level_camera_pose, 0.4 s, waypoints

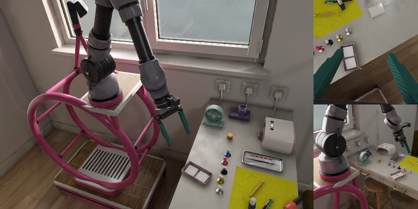R 35 649 659, 33 87 -36, -83 9 -55, 80. Camera 1694, -5 59 80, 100 8 0
R509662415533587464417509445080

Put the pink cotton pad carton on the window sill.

R527694425537587468431503428080
